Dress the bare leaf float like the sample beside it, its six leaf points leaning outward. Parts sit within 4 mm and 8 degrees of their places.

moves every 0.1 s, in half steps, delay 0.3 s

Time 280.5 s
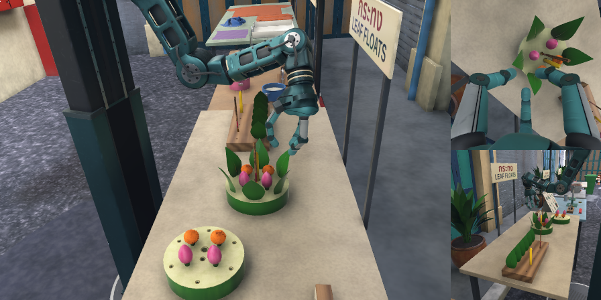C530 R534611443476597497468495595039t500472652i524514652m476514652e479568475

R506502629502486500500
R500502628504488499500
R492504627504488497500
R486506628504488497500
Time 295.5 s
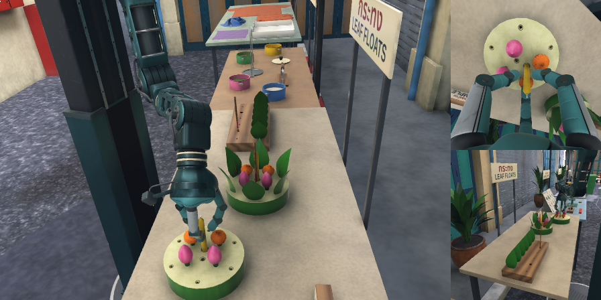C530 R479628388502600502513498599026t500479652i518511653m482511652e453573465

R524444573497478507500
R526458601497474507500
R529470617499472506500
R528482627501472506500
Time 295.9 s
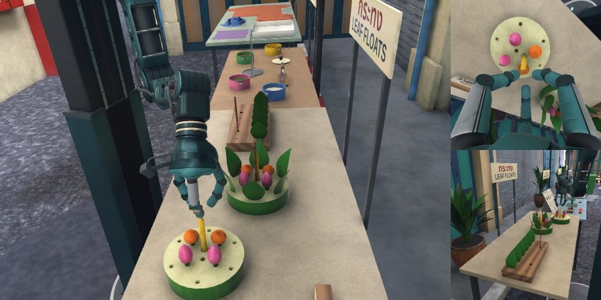C530 R481614393500600501506499600026t500479652i518511653m482511652e453573467

R526488627503474504500
R526492627505474503500
R528492627505472503500
R528494627506470501500
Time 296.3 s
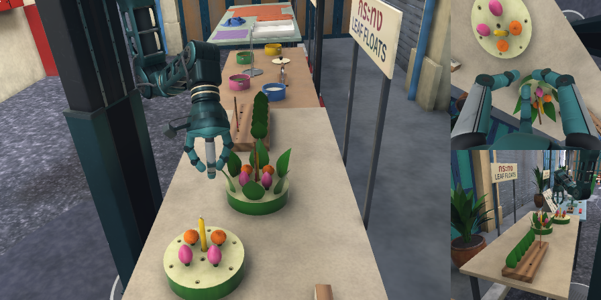C530 R486607416495600498487501599026t500479652i518511653m482511652e447575481

R528494627506470501500
R529494629506468501500
R529494629506468501500
R525496630508468499500
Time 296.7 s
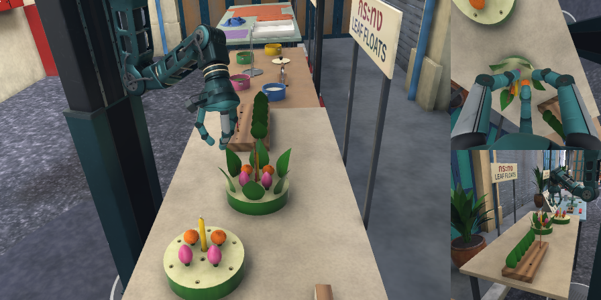C530 R491604443493600498467499594026t500479652i518511653m482511652e436574487

R524496628508468497500
R521496630508468497500
R519496633506468497500
R517498633506470497500
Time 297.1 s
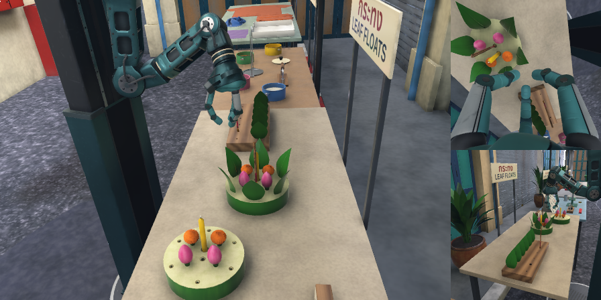C530 R497603474493600500443496582026t500479652i518511653m482511652e432574481

R517500633506470497500
R515502631506470497500
R513506632503470495500
R514516625501470496500
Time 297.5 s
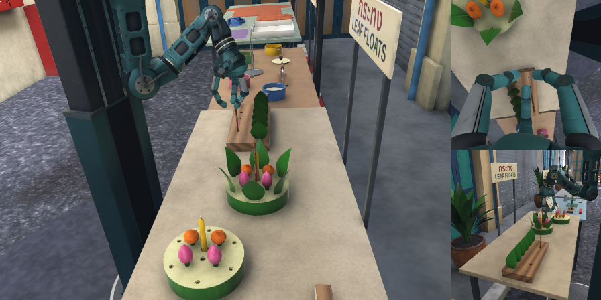C530 R500602501496600501426496567026t500479652i518511653m482511652e442575481

R512524614499472494500
R509530584499478496500
R506532550499486496500
R504522524
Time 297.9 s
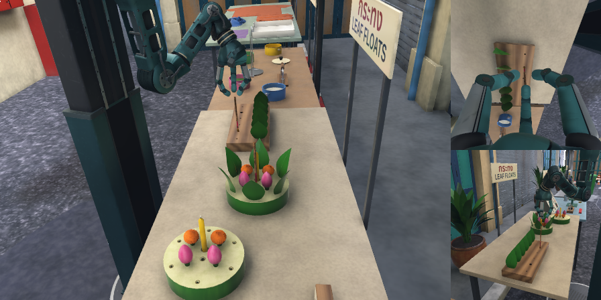C530 R502604527498600501413498549026t500479652i518511653m482511652e451574491

R501508508502498500500
hold
hold
Rt500495500i504502500m496502500
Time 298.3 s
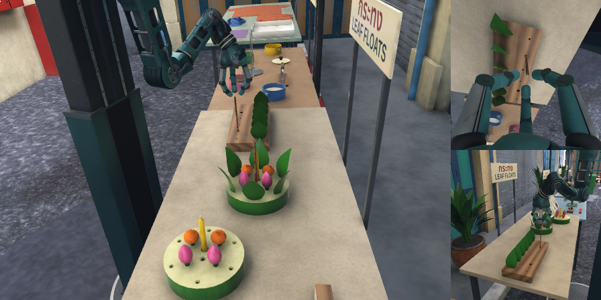C530 R503609537500600500409500542026t500479652i518511653m482511652e452574493

hold
Ri504502500m496502500
hold
R500508500
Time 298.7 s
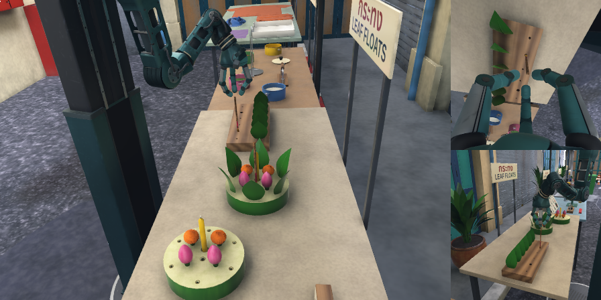C530 R503609537500600500409500542029t500477652i520511653m480511652e452574493

R500522500
R500538500500502500500
R500552498
R500558498
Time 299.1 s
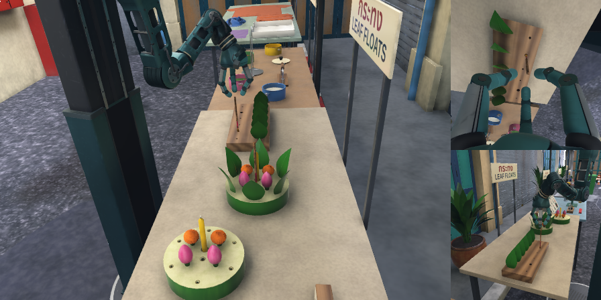C530 R503610537500600500409500542035t500474652i522513653m478513652e452574493

R500552498
R500542500
R500532500
R500522500
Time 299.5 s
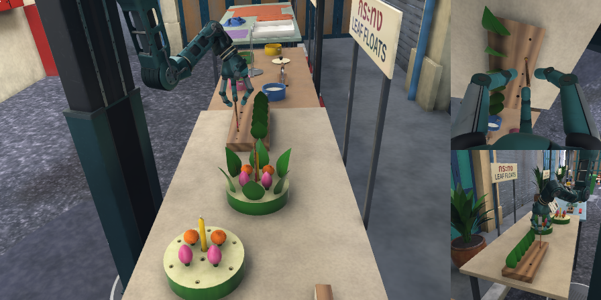C530 R503620537500600500409500542035t500474652i523513653m477513652e450574491

R500510500
hold
hold
R497500494t500504500i496498500m504498500
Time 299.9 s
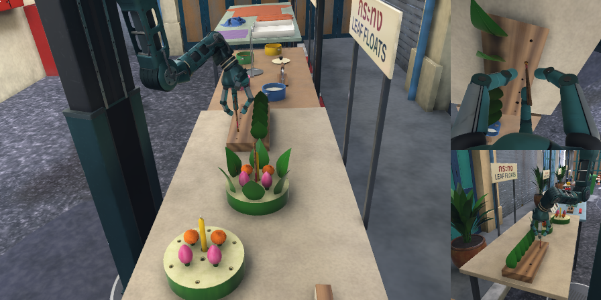C530 R503627537500600500409500542035t500474652i523513653m477513652e450574490

R495500493t500505500i495497500
R497500494t500505500m504498500
Rt500505500i495497500m504498500
Rt500502499i497498499m503499499
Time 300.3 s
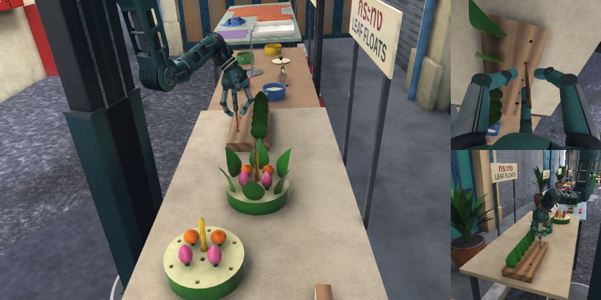C530 R503627536500600500409500542030t500477652i520512653m480512652e449575489

R500500500t500509496i488493494m512493494
Rt500504500i497498500m503498500
Rt500502501i498499501
Rt500500502i501500503m499501503
